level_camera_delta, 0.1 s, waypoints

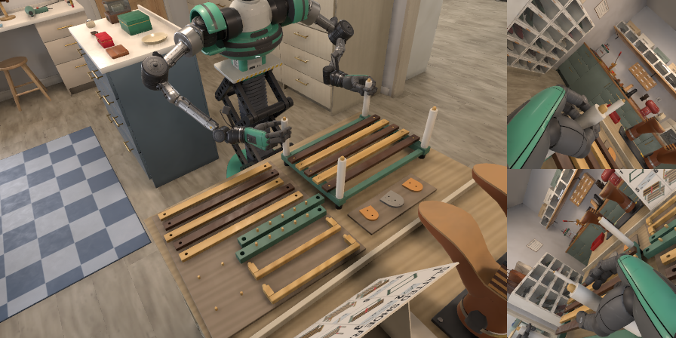R 32 667 995, 91 0 42, 42 2 -91, 42, tips 15 18 124, 24 75 125, 7 75 125, -10 40 66, -22 39 60. L 369 669 1193, 7 3 -100, -100 1 -7, 0, tips 19 -46 118, 22 -57 121, 2 -53 119, -10 -41 63, -21 -39 60. Base. Camera 839, -7 65 76, 99 11 0

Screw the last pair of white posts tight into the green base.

R501500500499500500501t500500500i500499500m500500500r500500500l500501499 L497500503498524501500t505470477i499512495m503511492r500501502l500500500 B500500500
